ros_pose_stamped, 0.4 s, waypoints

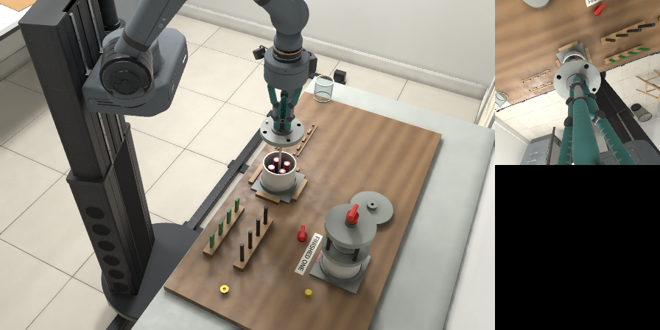R 441 -64 243, 0 1 -100, 3 -100 -1, 15. Base. Camera 482 -1013 1070, -9 69 -72, 99 13 0
pose: {position: {x: 0.4410, y: -0.0637, z: 0.2426}, orientation: {x: -1.000, y: -0.017, z: 0.002, w: 0.003}}
gripper: {position: 0.0146}
base: {forward: 0.0000, left: 0.0000, turn_left: 0.000}

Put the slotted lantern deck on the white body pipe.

pose: {position: {x: 0.4403, y: -0.0637, z: 0.1893}, orientation: {x: -1.000, y: -0.018, z: 0.001, w: 0.003}}
gripper: {position: 0.0085}
base: {forward: -0.0001, left: -0.0002, turn_left: 0.000}
